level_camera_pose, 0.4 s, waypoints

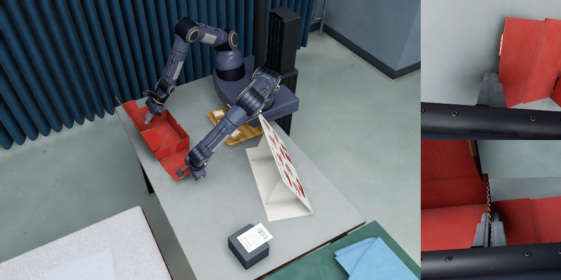R -408 1298 1408, -56 76 -32, -50 0 86, 2. L -158 1336 1078, -20 92 32, -48 -38 79, 0. Base. Camera 2132, -4 72 69, 100 6 0
R398824602444576468450500586002 L460834520480592532452462579000 B500500500

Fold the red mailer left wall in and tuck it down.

R398827602446579469450500586000 L455831524464574557462432563020
